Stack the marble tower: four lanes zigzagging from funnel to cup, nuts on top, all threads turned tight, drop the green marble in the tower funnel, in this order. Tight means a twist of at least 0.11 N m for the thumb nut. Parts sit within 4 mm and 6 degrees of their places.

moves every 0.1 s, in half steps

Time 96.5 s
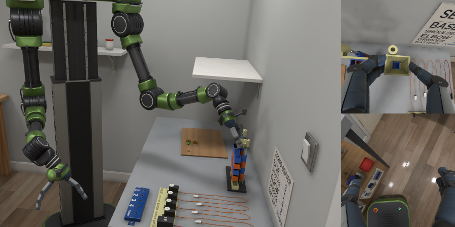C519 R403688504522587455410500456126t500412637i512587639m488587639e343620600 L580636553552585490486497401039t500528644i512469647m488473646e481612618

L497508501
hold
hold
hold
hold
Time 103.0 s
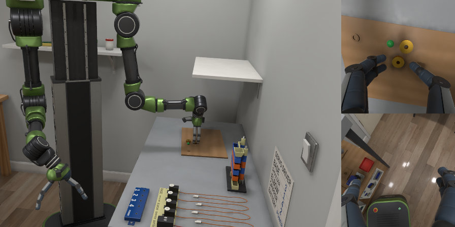C519 R403688504521587455410500456126t500412637i512587639m488587639e343620599 L543683659500600493498507600048t500532645i512467646m488469646e457620639

L499516502t500499500i500501500m500501500
Lt500494499i500505500m500505500
Lt500489498i500508499m500508499
L497502501500500500500t500487497i500510498m500510498
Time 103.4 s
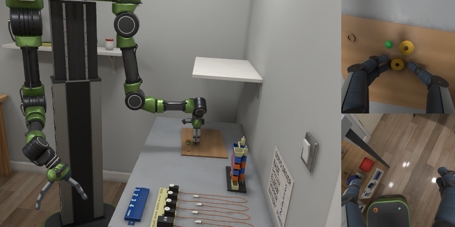C519 R403688504522587455410500456126t500412637i512587639m488587639e343620599 L543684659500600494498506600038t500527644i512472646m488473646e457620639

Lt500502501i500499500m500499500
Lt500501502i500502501m500501501
Lt500495502i500509501m500508501
Lt500500501i500502500m500501500
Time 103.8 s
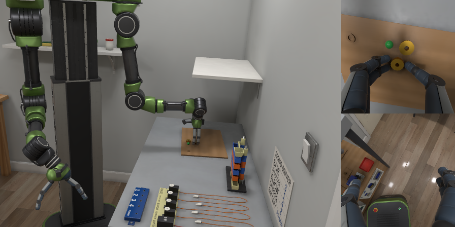C519 R403689504522587455410500456126t500412637i512587639m488587639e343620599 L543684659500600494498506600029t500522645i512477647m488477646e457620639

Lt500494499i500505499m500505499
Lt500488496i500508497m500508497
Lt500487496i500510498m500510498
L500496500i500509498m500509498
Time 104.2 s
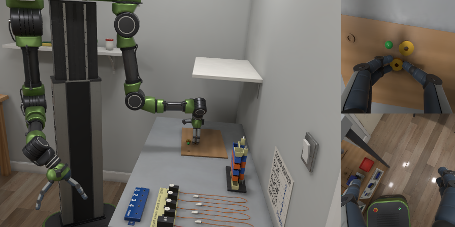C519 R403688504522587455410500456126t500412637i512587639m488587639e343620599 L543685659500600494498506600019t500517644i512481646m488481645e457620639

L500480500t500491497
L499458497t500491497i500509497m500509497
L506438480503502492500
L515428460506506487500
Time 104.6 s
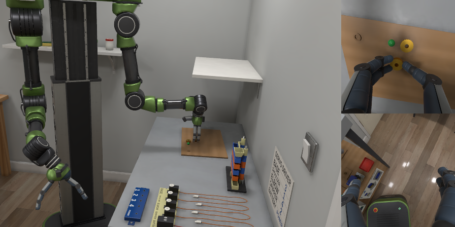C519 R403688504521587455410500456126t500412637i512587639m488587639e343620599 L543679658501600494498506600018t500517644i512481646m488482646e457620639

L528426434509510480500
L536428415510514478500
L542430406511514476500
L547430402511516476500
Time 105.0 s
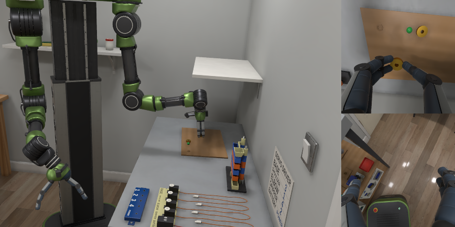C519 R403688504521587455410500456126t500412637i512587639m488587639e343620599 L550666644514599500506499600018t500517644i512482646m488482646e456620637

L549430403509516477500
L550428406509516477500
L552426409509516477500
L552426412509516480500
